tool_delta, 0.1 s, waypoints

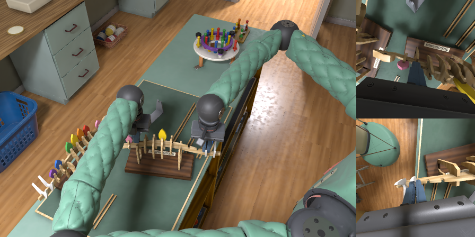R 103 915 697, 1 100 -1, -99 1 15, 6. L -152 908 735, 0 100 1, 99 0 -14, 0. Camera 1069, 0 73 68, 100 0 0

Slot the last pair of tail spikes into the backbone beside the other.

R500500502499499500511 L500500503500499501500
